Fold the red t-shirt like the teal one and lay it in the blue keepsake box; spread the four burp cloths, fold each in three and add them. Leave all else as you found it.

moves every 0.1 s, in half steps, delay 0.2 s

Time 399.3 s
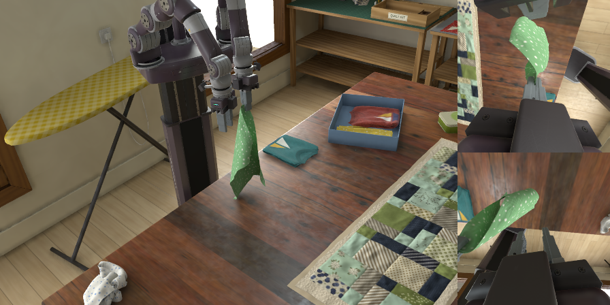C534 R479711594500600500456500410034e445606632 L500708621502599484433513573002e493598675

R487500506497498499500 L507492501507528497500
R483502510497500497500 L509490500507530497500
R480504513496500495500 L509490500510532498500
R477506517494500496500 L511490500510534498500
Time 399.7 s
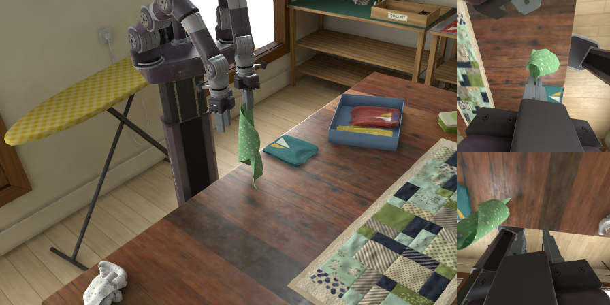C534 R477712595501600499457499410034e444604633 L502706621501599490450509586002e494598673

R473508519491500495500 L511492500508534499500
R472508521490500493500 L510492498506534499500
R470510522490500493500 L511492500506532499500
R473512523490500493500 L509492500506530499500
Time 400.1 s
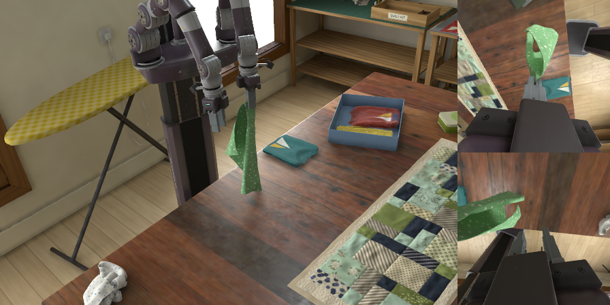C534 R471713598505600493457496410034e441600635 L504705620500600496472504596002e495599672

R473514523490500493500 L506494499504528500500
R475514522490500492500 L504496500502524499500
R477514521490500492500 L503496501502522499500
R481516522490500492500 L501496502500518500500
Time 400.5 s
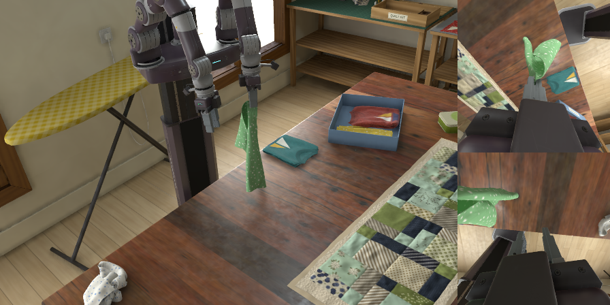C534 R466716602511598486456492410034e439598636 L506704620500600500492500600002e496600671

R486520524490500492500 L501498502500516500500
R490524526489502490500 L499500503500514500500
R493526529488502488500 L499498503500512500500
R498530534487502486500 L499498503500512500500
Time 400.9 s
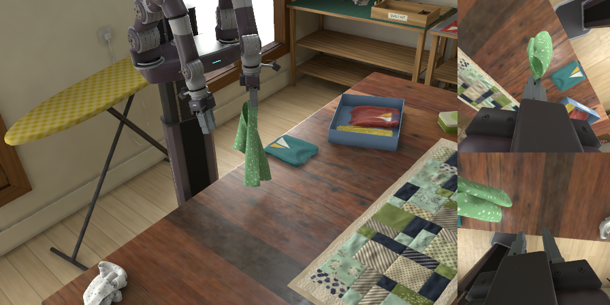C534 R463720606516597480456489411034e438598636 L506703620500600500503500600002e496600670

R504534538487500486500 L499498503500512500500
R505538541488502483500 L499498503500512500500
R509540544487502482500 L501498502500512500500
R512544547488502477500 L501498502500510500500
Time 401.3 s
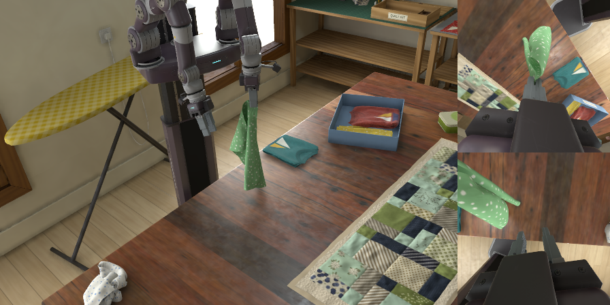C534 R463728614527591470453485413034e444606636 L506703620500600500513500599002e496600670

R518548549489500476500e552586494 L499498503500510500500
R521552552490500474500e558600498 L499498503500508500500
R522554554491500471500 L499498503500508500500
R523556556492498468500
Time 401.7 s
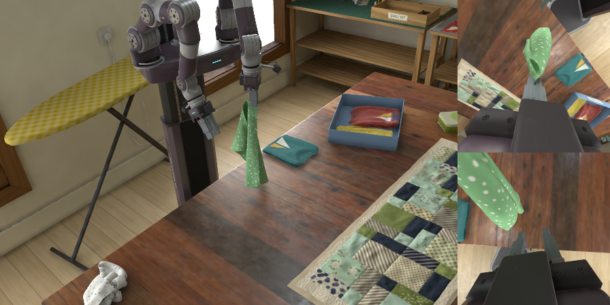C534 R466738623541583462449486415034e454622635 L506703620500600500520500598002e496600670

R525556557494498468500 L499498503500504500500
R527558560498496466500 L497500503500504500500
R526556558500496465500
R515536539501496478500 L498498501
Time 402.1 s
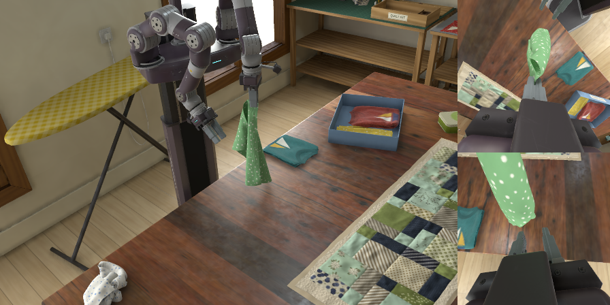C534 R472750635558571460448494415034e463648641 L506703620500600501523500597002e496600670

R505514515500498491500
hold
hold
hold
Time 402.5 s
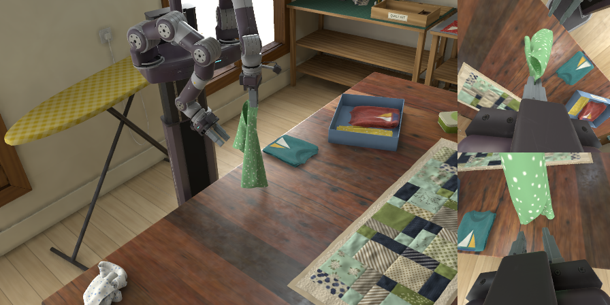C534 R474755639566564461449500414034e465658645 L506703620500600500524500597002e496600670

hold
R501500502
hold
R500498500
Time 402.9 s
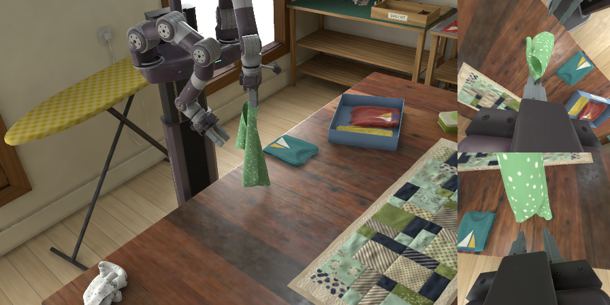C534 R474755639566564461449500414034e465658645 L506703620500600500524500597002e496600670

R500498500
hold
hold
hold
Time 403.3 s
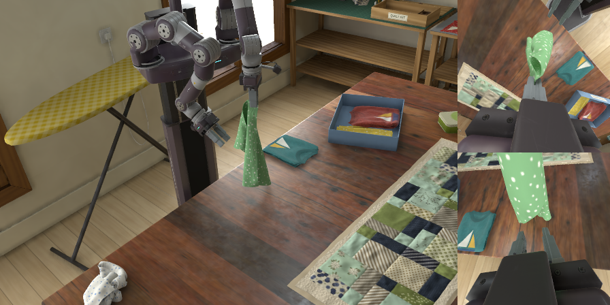C534 R474755639566564461449500414034e465658645 L506703620500600500524500597002e496600670

hold
hold
hold
hold
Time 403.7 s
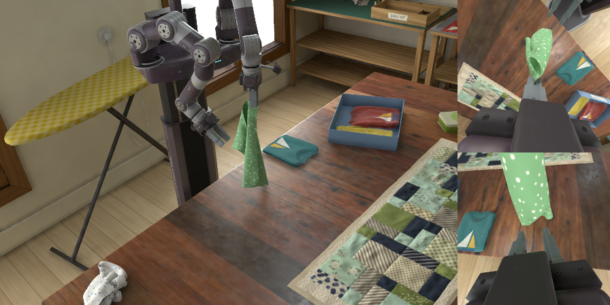C534 R474755639566564461449500414034e465658645 L506703620500600500524500597002e496600670

hold
hold
hold
hold
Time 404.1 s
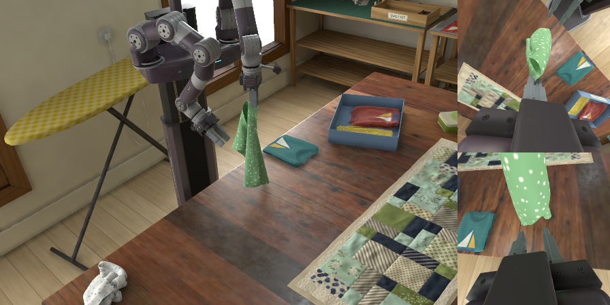C534 R474755639566565461449500414034e465658645 L506703620500600500524500597002e496600670

hold
hold
hold
hold
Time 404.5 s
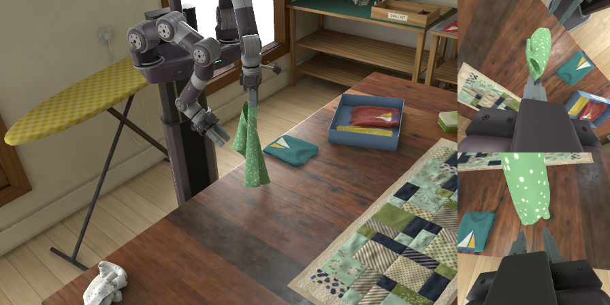C534 R474755639566564461449500414034e465658645 L506703620500600500524500597002e496600670

hold
hold
hold
hold
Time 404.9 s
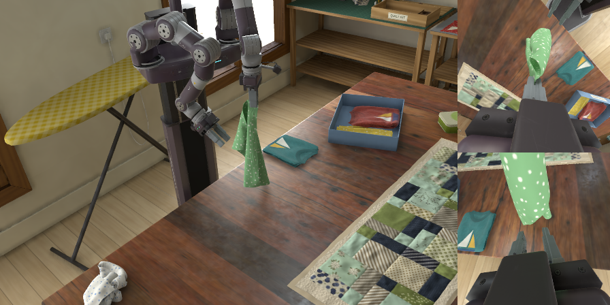C534 R474755639566565461449500414034e465658645 L506703620500600500524500597002e496600670

hold
hold
hold
hold
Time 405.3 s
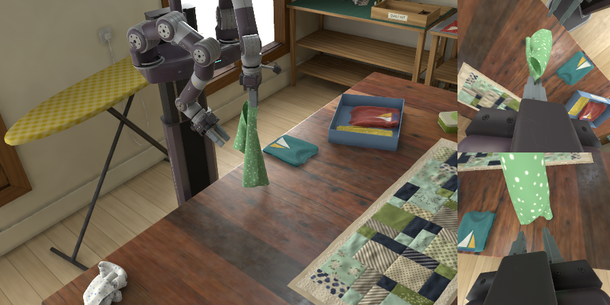C534 R474755639566564461449500414034e465658645 L506703620500600500524500597002e496600670

hold
hold
hold
hold
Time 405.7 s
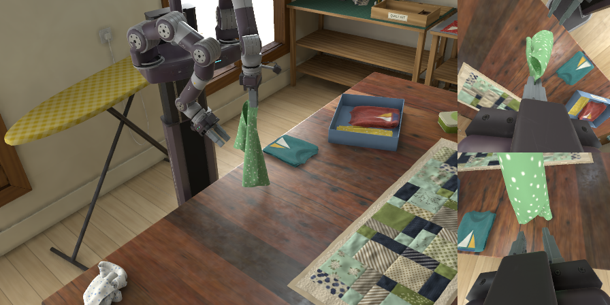C534 R474755639566564461449500414034e465658645 L506703620500600500524500597002e496600670

hold
hold
hold
hold
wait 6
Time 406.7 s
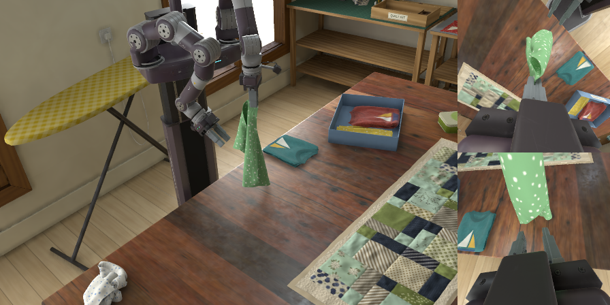C534 R474755639566564461449500414034e465658645 L506703620500600500524500597002e496600670

hold
hold
hold
hold
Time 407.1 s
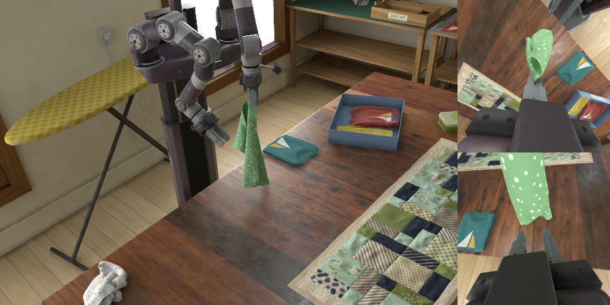C534 R474755639566564461449500414034e465658645 L506703620500600500524500597002e496600670

hold
hold
hold
hold
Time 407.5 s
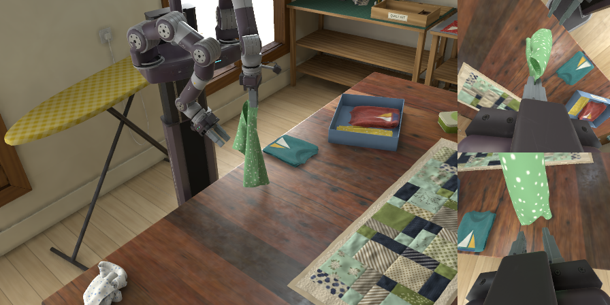C534 R474755639566564461449500414034e465658645 L506703620500600500524500597002e496600670

hold
L499498503490508498500
L500496500480514496500
L500496500475516494500
L500496500475516494500
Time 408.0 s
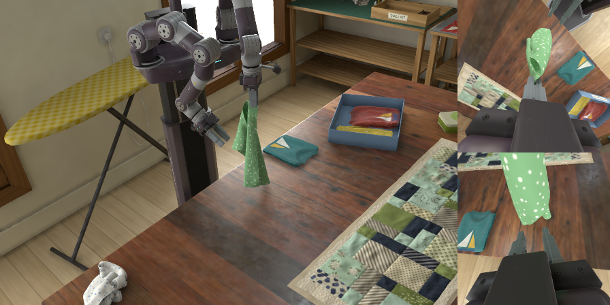C534 R474755639566565461449500414034e465658645 L506704620501600496527504596002e496598672

L500498500477516493500
L500498500477516493500
L500498500476516491500
L500498500478516490500
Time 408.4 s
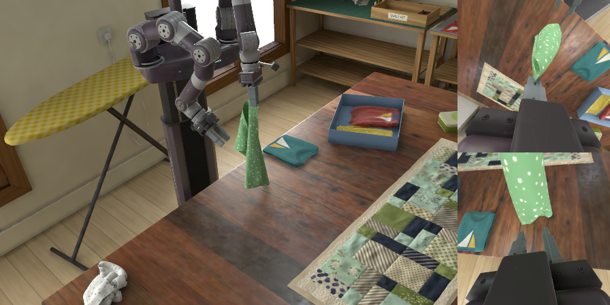C534 R474755639566564461449500414034e465658645 L506703619504598479538518591002e495595677

L500496500478516490500
L500496500477516488500
L500498500477514488500
L499498498477514488500
